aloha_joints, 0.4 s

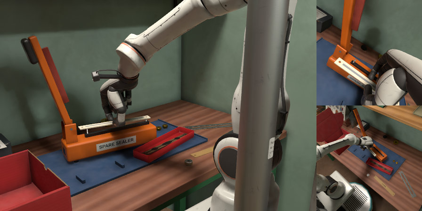R joints -8 -10 129 -33 30 28, 553 45 132, 3 -2 -100, 99 -15 3, 5, tips 24 47 155, 25 84 157, 9 62 97, -14 59 86, -31 57 79. Torso joints 459. Camera -309 541 507, 75 -59 -30, -62 -78 -1
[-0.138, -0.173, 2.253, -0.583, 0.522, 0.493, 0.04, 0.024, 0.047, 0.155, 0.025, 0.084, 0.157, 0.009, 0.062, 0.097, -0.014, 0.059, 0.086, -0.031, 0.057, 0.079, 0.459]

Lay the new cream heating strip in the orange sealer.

[-0.007, -0.027, 2.115, -0.391, 0.453, 0.264, 0.00, 0.024, 0.050, 0.153, 0.025, 0.081, 0.155, 0.009, 0.062, 0.097, -0.014, 0.058, 0.086, -0.030, 0.057, 0.079, 0.459]
